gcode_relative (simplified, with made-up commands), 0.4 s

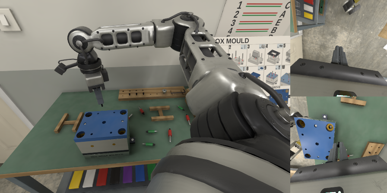R 437 -256 167, 1 0 -100, 88 -47 1, 8. L 336 260 222, 1 0 -100, -71 70 -1, 0. Base. Head -54 36. Camera 91 -71 444, 47 -65 -59, -81 -59 0

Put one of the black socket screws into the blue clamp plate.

T1 G91 G1 X-11.6 Y21.1 Z-0.3 A0.1 B0.0 C7.0 S0.0
T2 G91 G1 X0.0 Y0.0 Z0.0 A0.0 B0.0 C0.0 S5.0
